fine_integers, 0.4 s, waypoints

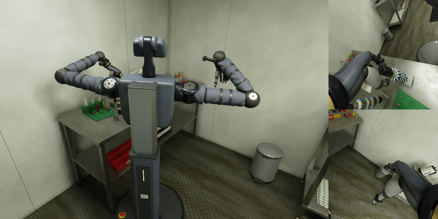R 331 -429 1179, 0 0 -100, 87 -50 0, 96, tips 15 -12 123, 21 106 124, 4 106 125, -13 107 122, -28 104 102. L 409 320 1114, 0 1 -100, -27 96 1, 43, tips 15 -18 124, 24 -76 125, 6 -76 125, -10 -40 66, -21 -39 59. Base. Camera -953 -188 1613, 88 9 -46, 11 -99 2
33064,-42928,117908,-27197,-15707,45,9600,1494,-1206,12306,2110,10565,12424,395,10632,12532,-1254,10668,12163,-2815,10436,10223,40944,31965,111450,4259,-31116,-95,4272,1537,-1799,12406,2365,-7584,12517,623,-7557,12491,-969,-4033,6586,-2146,-3886,5948,0,0,0

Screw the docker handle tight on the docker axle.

33077,-42973,117886,-27201,-15708,39,9600,1492,-1200,12307,2112,10562,12425,393,10631,12533,-1256,10666,12164,-2816,10434,10224,40871,31866,111512,16627,-26641,-95,4256,1544,-1795,12407,2363,-7590,12515,621,-7563,12487,-970,-4040,6586,-2129,-3886,5958,-8,0,-2
